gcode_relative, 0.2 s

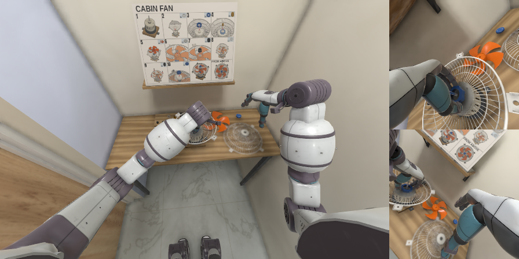R 578 -337 277, 12 -2 -99, 95 28 11, 119, tips 21 -14 152, 30 130 154, 6 130 155. L 644 -55 133, 4 17 -98, -99 14 -1, 47, tips 21 -20 154, 33 -87 155, 8 -87 154. Base. Head -5 51. Camera 141 -7 731, 62 -6 -78, -9 -100 0

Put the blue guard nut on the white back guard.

T2 G91 G1 X-0.4 Y-1.2 Z-0.2 A-0.2 B0.1 C-14.5 S32.1
